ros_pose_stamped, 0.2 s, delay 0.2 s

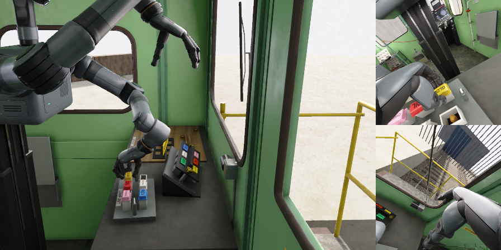R 562 -152 519, 0 0 -100, 100 0 0, 96, tips 17 -13 122, 29 106 123, 6 107 125, -18 107 121. L 368 -2 74, -8 13 -99, 98 16 -6, 28, tips 17 -25 124, 26 -69 125, 6 -69 124, -14 -43 57. Base. Camera 655 -1095 639, -5 95 -31, 100 6 1
right_pose: {position: {x: 0.5617, y: -0.1516, z: 0.5186}, orientation: {x: -0.707, y: -0.707, z: 0.000, w: 0.000}}
right_gripper: {position: 0.0960}
right_thumb: {thumb_x: 0.0168, thumb_y: -0.0127, thumb_z: 0.1219}
right_index: {index_x: 0.0291, index_y: 0.1060, index_z: 0.1235}
right_middle: {middle_x: 0.0056, middle_y: 0.1070, middle_z: 0.1246}
right_ring: {ring_x: -0.0180, ring_y: 0.1068, ring_z: 0.1211}
left_pose: {position: {x: 0.3681, y: -0.0016, z: 0.0740}, orientation: {x: -0.646, y: -0.759, z: -0.023, w: 0.074}}
left_gripper: {position: 0.0278}
left_thumb: {thumb_x: 0.0169, thumb_y: -0.0247, thumb_z: 0.1236}
left_index: {index_x: 0.0255, index_y: -0.0689, index_z: 0.1248}
left_middle: {middle_x: 0.0056, middle_y: -0.0689, middle_z: 0.1244}
left_ring: {ring_x: -0.0135, ring_y: -0.0426, ring_z: 0.0567}
base: {forward: 0.0000, left: 0.0000, turn_left: 0.000}

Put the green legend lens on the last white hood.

right_pose: {position: {x: 0.5615, y: -0.1516, z: 0.5187}, orientation: {x: -0.707, y: -0.707, z: 0.000, w: 0.000}}
left_pose: {position: {x: 0.3673, y: -0.0006, z: 0.0809}, orientation: {x: -0.646, y: -0.759, z: -0.023, w: 0.074}}
left_gripper: {position: 0.0335}
left_thumb: {thumb_x: 0.0169, thumb_y: -0.0215, thumb_z: 0.1235}
left_index: {index_x: 0.0262, index_y: -0.0721, index_z: 0.1248}
left_middle: {middle_x: 0.0056, middle_y: -0.0711, middle_z: 0.1244}
left_ring: {ring_x: -0.0132, ring_y: -0.0403, ring_z: 0.0665}
